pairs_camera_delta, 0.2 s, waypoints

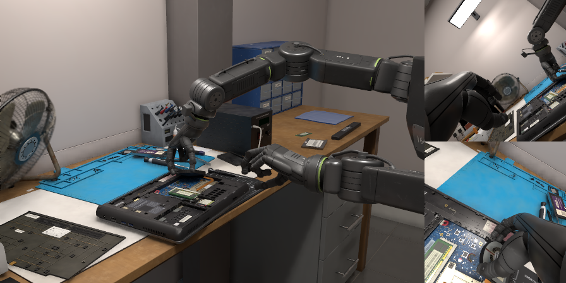R -75 72 1170, 12 98 -14, -78 18 60, 48, tips 15 7 105, 19 68 105, 5 67 104, -8 34 54, -18 33 49. L 79 66 857, -65 50 57, 54 83 -11, 23, tips 13 -22 105, 20 -57 106, 5 -57 105, -8 -34 55, -18 -33 50. Camera 450, 0 -96 -28

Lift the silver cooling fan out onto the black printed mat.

R: rotation rx=-0.1 ry=+0.2 rz=-0.2 grip=-21 thumb thumb_x=-1 thumb_y=+20 thumb_z=-2 index index_x=+0 index_y=-7 index_z=+0 middle middle_x=+0 middle_y=-7 middle_z=-1 ring ring_x=+0 ring_y=+0 ring_z=-1 little little_x=+1 little_y=+0 little_z=-1 | L: position x=+0 y=+0 z=+0 rotation rx=+0.3 ry=-0.3 rz=+0.0 grip=+1 thumb thumb_x=+0 thumb_y=+0 thumb_z=+0 index index_x=+0 index_y=+1 index_z=+0 middle middle_x=+0 middle_y=+1 middle_z=+0 ring ring_x=+0 ring_y=-1 ring_z=+0 little little_x=+0 little_y=+0 little_z=+0
